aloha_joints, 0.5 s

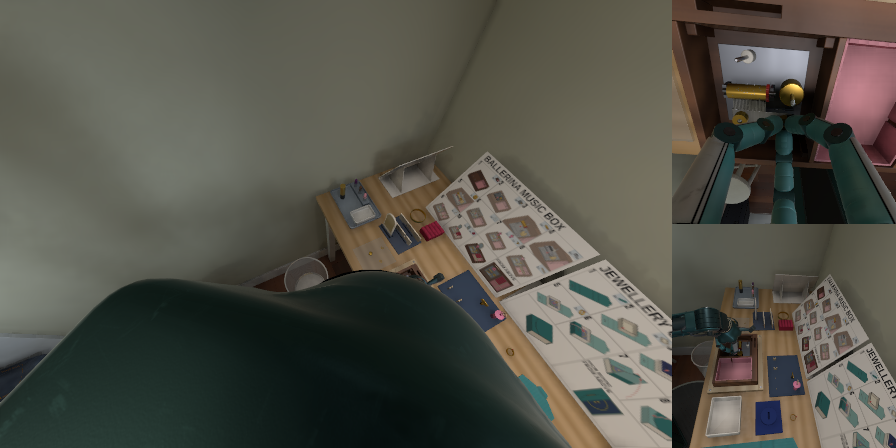R joints 40 -13 118 36 -88 118, 312 -111 830, 0 0 -100, -90 -44 0, 5, tips 0 -11 152, 9 5 152, -10 5 152. Torso joints 730. Base. Camera 88 29 1607, 43 22 -88, 45 -89 0
[0.702, -0.222, 2.063, 0.634, -1.529, 2.055, 0.03, 0.000, -0.011, 0.152, 0.009, 0.005, 0.152, -0.010, 0.005, 0.152, 0.730, 0.000, 0.000, 0.000]

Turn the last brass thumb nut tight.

[0.622, -0.286, 2.127, 0.439, -1.295, 2.453, 0.03, 0.000, -0.010, 0.153, 0.010, 0.006, 0.152, -0.008, 0.005, 0.153, 0.730, 0.000, 0.000, 0.000]
